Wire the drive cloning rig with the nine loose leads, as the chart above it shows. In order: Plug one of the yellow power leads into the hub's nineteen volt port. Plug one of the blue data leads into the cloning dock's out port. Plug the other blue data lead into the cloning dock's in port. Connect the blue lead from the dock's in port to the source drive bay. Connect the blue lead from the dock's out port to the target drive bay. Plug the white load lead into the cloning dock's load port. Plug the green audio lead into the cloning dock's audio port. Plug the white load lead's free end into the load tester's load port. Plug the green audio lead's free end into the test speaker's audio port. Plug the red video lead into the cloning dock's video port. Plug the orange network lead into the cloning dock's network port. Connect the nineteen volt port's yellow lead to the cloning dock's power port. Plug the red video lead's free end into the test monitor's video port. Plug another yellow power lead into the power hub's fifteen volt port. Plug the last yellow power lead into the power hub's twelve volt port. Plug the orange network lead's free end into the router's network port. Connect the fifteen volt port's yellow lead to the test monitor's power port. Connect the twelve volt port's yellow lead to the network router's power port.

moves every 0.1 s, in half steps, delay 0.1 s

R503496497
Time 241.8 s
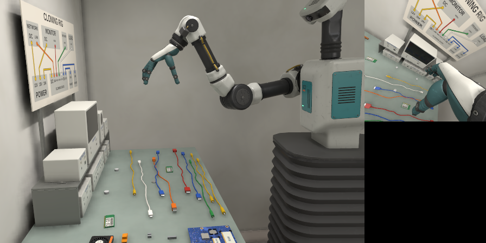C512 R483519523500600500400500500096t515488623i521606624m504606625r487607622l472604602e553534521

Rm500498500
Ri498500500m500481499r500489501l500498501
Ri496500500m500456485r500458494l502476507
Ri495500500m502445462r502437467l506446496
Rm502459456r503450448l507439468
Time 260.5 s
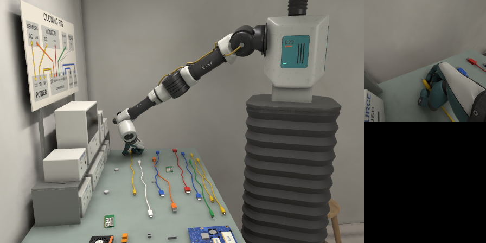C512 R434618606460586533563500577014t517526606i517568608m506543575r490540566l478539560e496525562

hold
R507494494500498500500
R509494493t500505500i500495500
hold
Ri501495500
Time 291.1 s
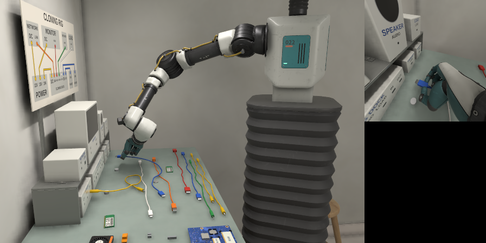C512 R434607555448586497489497599004t518533606i518560608m507545563r490543556l478542551e490504569

R455520494500498500500t501514492i503484490
R464516493t502515492i502483489
R478508495t502516491i502482488
hold
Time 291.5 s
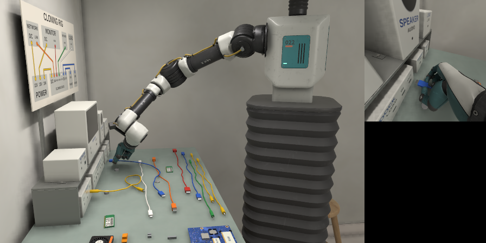C512 R425611554449586496488497599004t518533606i518560608m507545563r490543556l478542551e493514568

Rt501513493i503485491r500500499
Rt500508495i501489493m500501499l500500499
Rt500506497i500492495
hold
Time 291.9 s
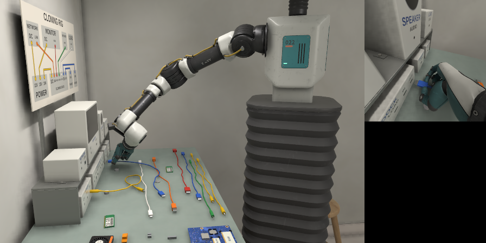C512 R425611554449586496488498599004t517533606i518560608m507545562r490543555l478542550e494515568

Ri502491495
hold
hold
R500494496
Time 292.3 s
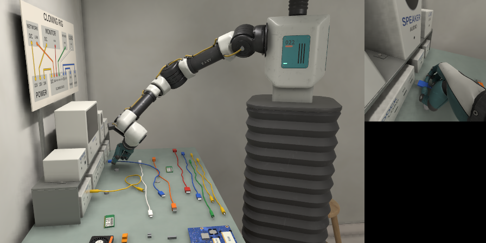C512 R424611554448586496488498599005t517533606i518560608m507546562r490543555l478542550e494515568

R495494496
R493494495
R493496495
R493496495
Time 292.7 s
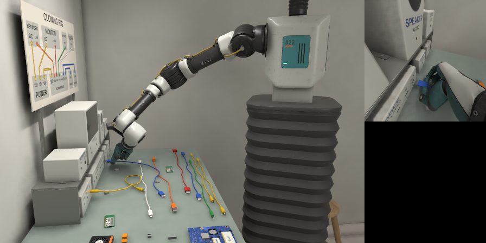C512 R423611554449586496488498599005t517533606i518560608m507546562r490543555l478542550e494516568

R493496495
R493496495
R494496498
R498498499
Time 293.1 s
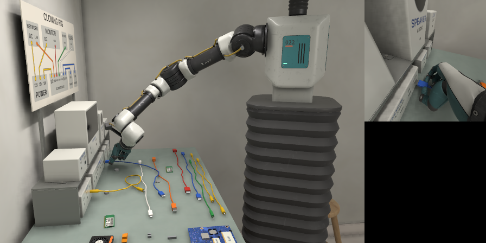C512 R422611553449586496488498599005t517533606i518560608m507546562r490543555l478542550e494517567

R500500500
R500500500
R500500500
hold
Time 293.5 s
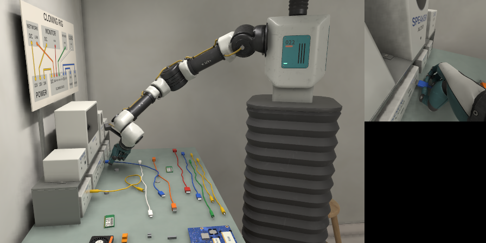C512 R421612553448586496488498599005t517533606i519560608m507546562r490543555l478542550e494518566

R499494497
R498492495t502505497m500499501r499500501l501500501
R495492496t502506496i501490494
R495494496t503508496i502488493
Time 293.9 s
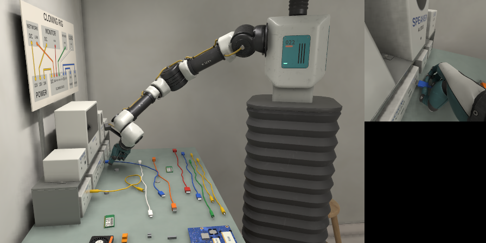C512 R421611553448586496488498599004t517533606i518560608m507545562r490543555l478542551e494518566

Rt503510495i503486492
Rt503512493i504485490
Rt503514492i504483489
Rt503516491i504482488
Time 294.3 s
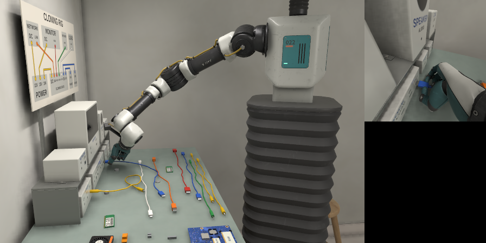C512 R421611553448586496488498599004t517533606i518560608m507545563r489543556l478542551e494518566

hold
hold
R495496496
R493496495
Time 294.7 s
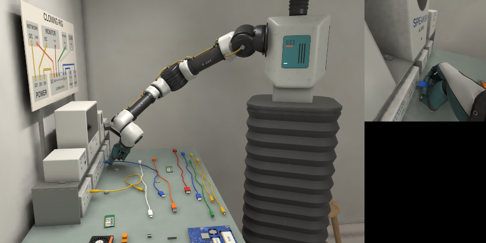C512 R421611554448586496488498599004t517533606i519560608m507545563r489543556l478542551e494518566

hold
hold
R497494497
R500494496
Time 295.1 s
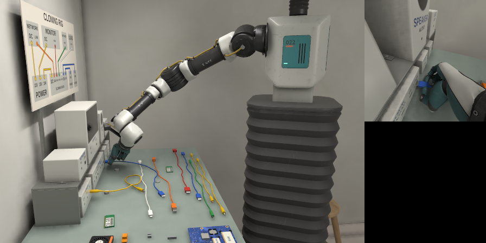C512 R421611554449586496488497599004t516534605i519560608m507545563r489543556l478542551e494518566

R502494496
hold
R503496497
R507496499
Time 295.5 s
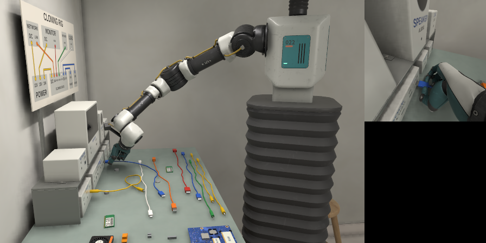C512 R421611553448586496488498599004t517534606i519560608m507545563r489543556l478542551e494518566

R507496499
R509496499t503512493i503486491r500500499
Rt502508496i502490494m500501499r500501499l500500499
Rt501506497i502492496
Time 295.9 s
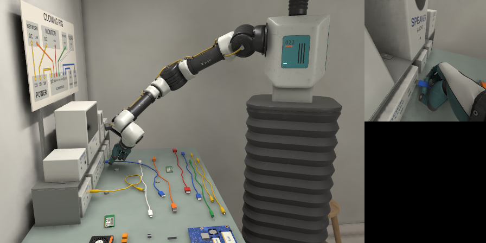C512 R422611553448586496488498599004t519533606i518559608m507545563r489543556l478542551e494517567

hold
hold
hold
hold
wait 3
